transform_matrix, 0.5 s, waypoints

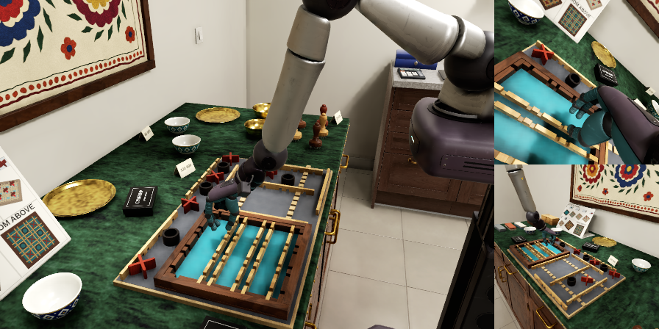R 559 154 80, 0 0 -100, 100 0 0, 18, tips 15 33 124, 25 67 127, 6 65 127, -10 40 66, -22 39 59. Base. Camera 255 861 643, 28 -84 -46, -95 -32 -1
matrix: -0.004 1.000 0.004 0.559 1.000 0.004 -0.002 0.154 -0.002 0.004 -1.000 0.080; gripper: 0.018; thumb: 0.015 0.033 0.124; index: 0.025 0.067 0.127; middle: 0.006 0.065 0.127; ring: -0.010 0.040 0.066; little: -0.022 0.039 0.059
base: 0.000 0.000 0.000

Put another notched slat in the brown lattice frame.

matrix: -0.004 1.000 0.002 0.671 1.000 0.004 -0.001 -0.025 -0.001 0.002 -1.000 0.084; gripper: 0.013; thumb: 0.014 0.033 0.124; index: 0.024 0.062 0.125; middle: 0.006 0.061 0.125; little: -0.021 0.039 0.058
